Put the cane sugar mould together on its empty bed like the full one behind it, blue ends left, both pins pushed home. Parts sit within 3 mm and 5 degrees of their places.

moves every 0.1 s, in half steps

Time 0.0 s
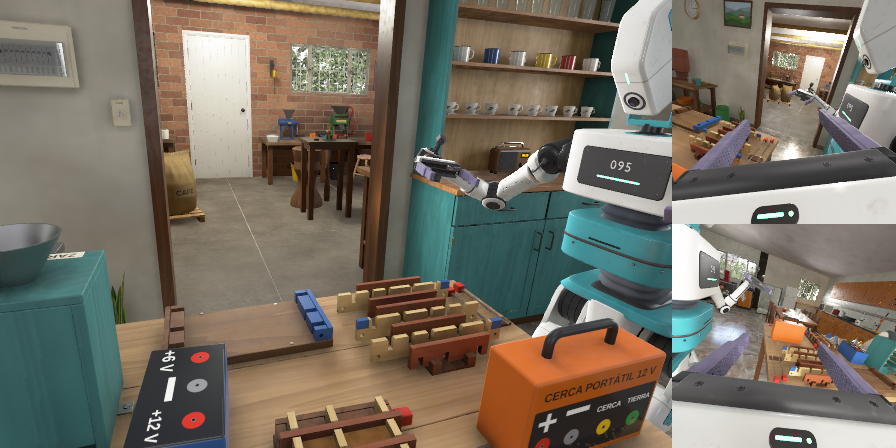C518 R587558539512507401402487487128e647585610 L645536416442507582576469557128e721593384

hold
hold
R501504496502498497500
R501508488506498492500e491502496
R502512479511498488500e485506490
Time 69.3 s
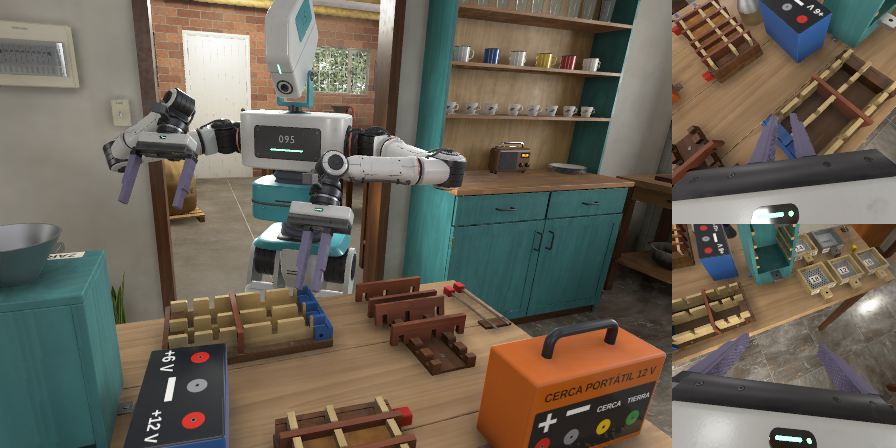C518 R394567478488582444402500521128e346550547 L490595435483583447405500531024e568544497

L568500517503536499500
L567500518502536501500
L569500520500536500500
L569500520501538498500
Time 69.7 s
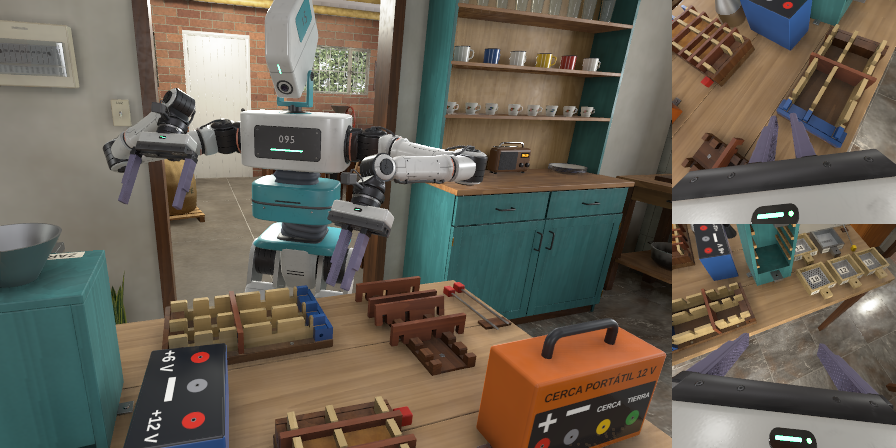C518 R394567478488582444402500521128e346550547 L505595439469583454417500556024e586543512

L568500521501538498500
L570500521501536498500
L570500521501536498500
L570500521501538498500
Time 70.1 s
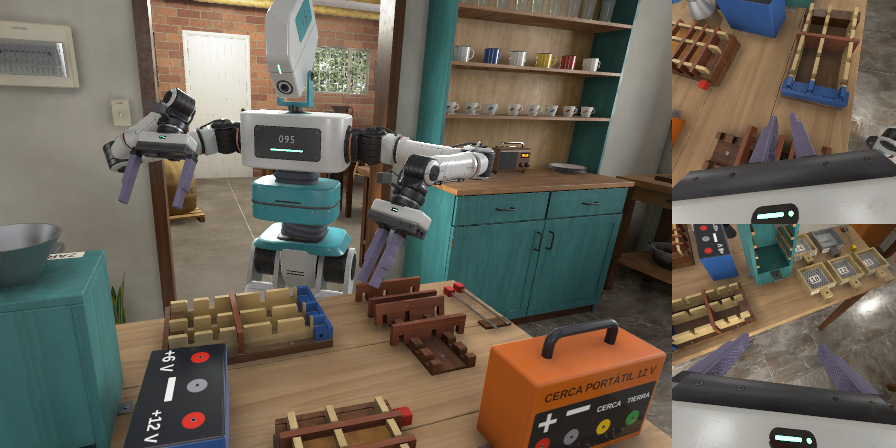C518 R394567478488582444402500521128e346550547 L521595444458584465436500577024e595542525

L570500521501538498500
L569500522501538498500
L567506523501536498500
L559512520501532498500
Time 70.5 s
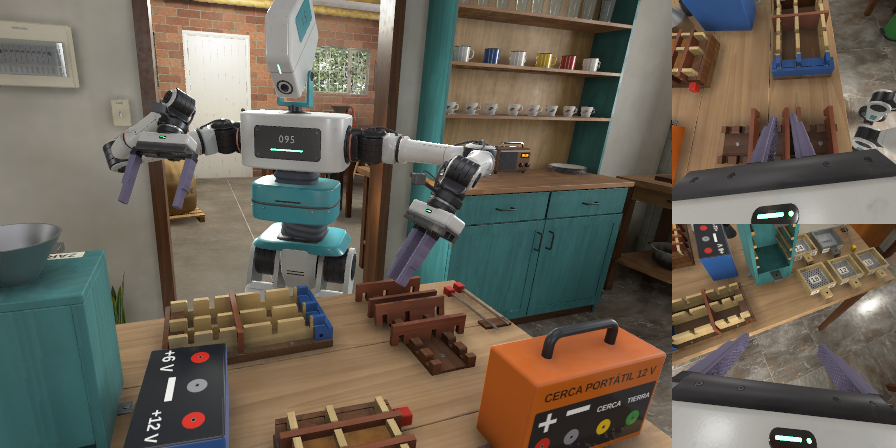C518 R394567478488582444402500521128e346550547 L536596448450584478459500591024e599541532

L544522513501522498500
L523530506501512498500
L508528503
L502514501
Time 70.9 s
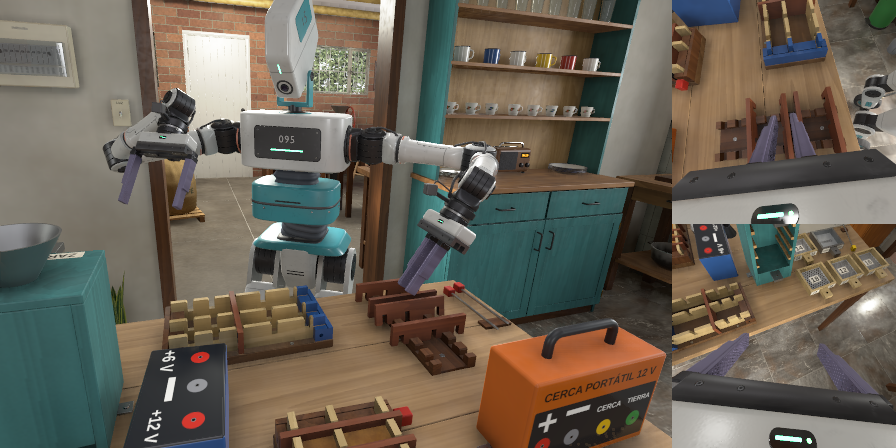C518 R394567478488582444402500521128e346550547 L541601450449584483467499594024e599542532

L500502500498500499500
hold
L500500500
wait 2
L492512497
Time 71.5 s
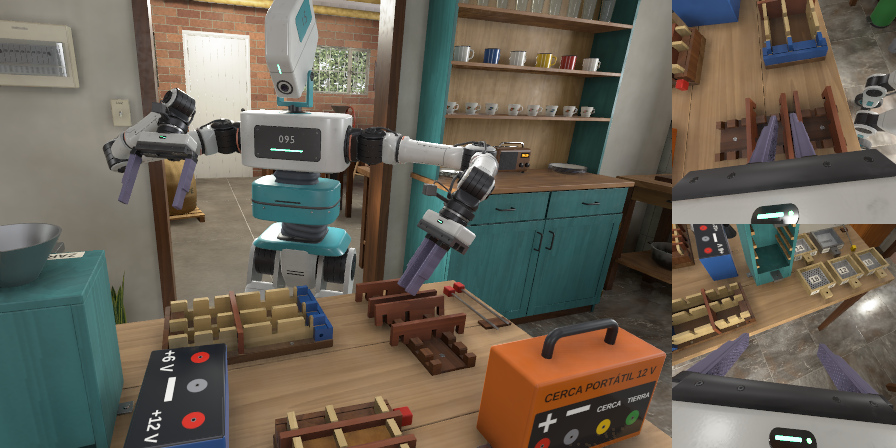C518 R394567478488582444402500521128e346550547 L541601450450584482467500594024e599542533

L484526494
L480534494
L478536493
L484530492
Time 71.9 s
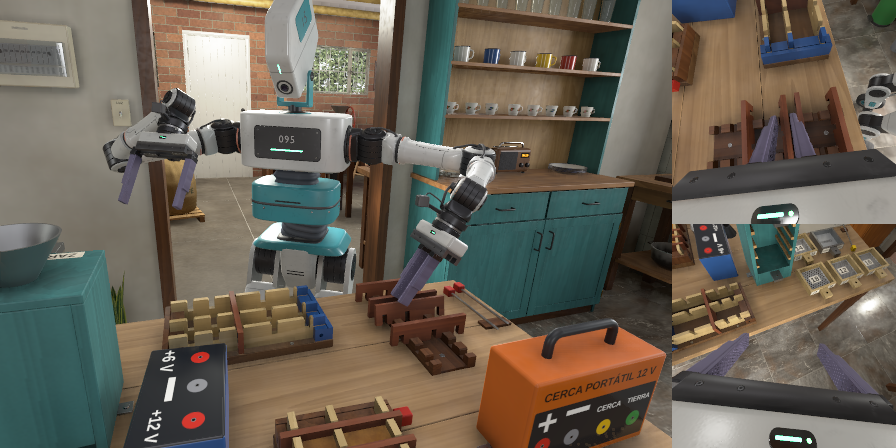C518 R394567478488582444402500521128e346550547 L536608448450585482467500594024e598544530

L489522491e494498487
L492516490
L491512492
L495510497
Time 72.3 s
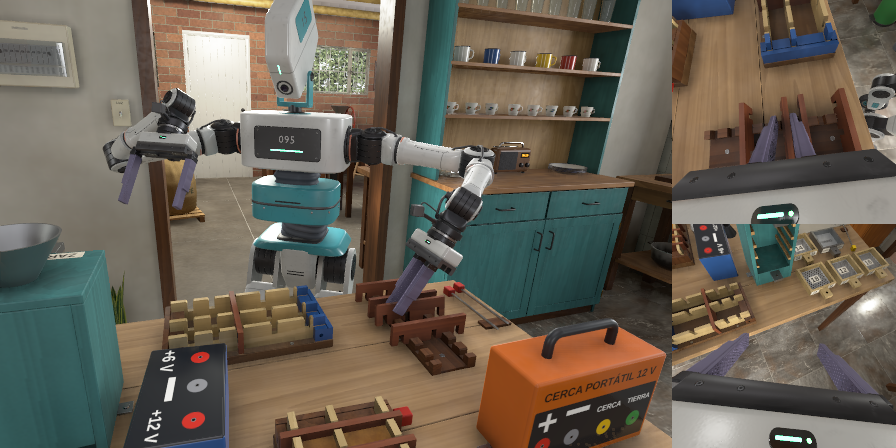C518 R394567478488582444402500521128e346551547 L534612446450584482467500594024e597544527

L499504497
hold
L500500500500500500477
hold
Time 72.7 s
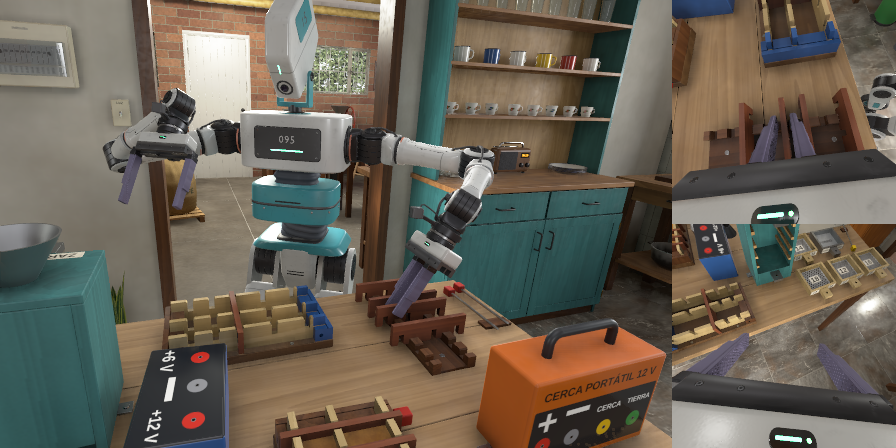C518 R394567478488582444402500521128e346551547 L534613446450584482467500594024e596544527

hold
hold
hold
hold
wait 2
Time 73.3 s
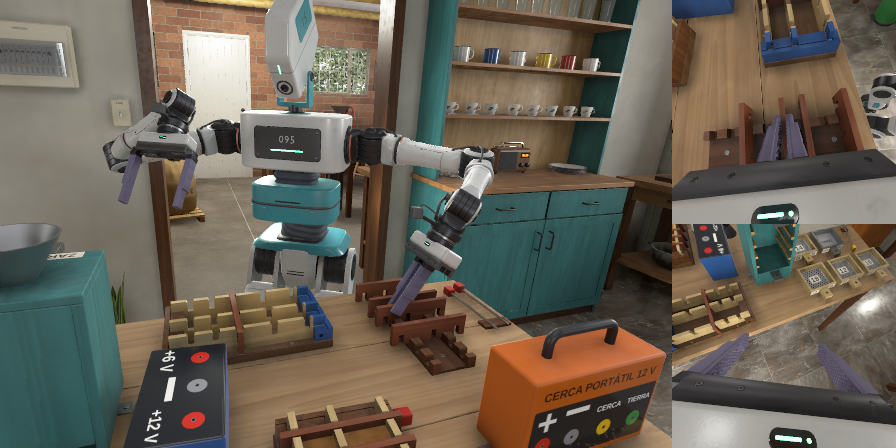C518 R394567478488582444402500521128e346551547 L534613446450584482467500594010e596544527

L500480500
L500456500
L500432500
L497418498499498502500
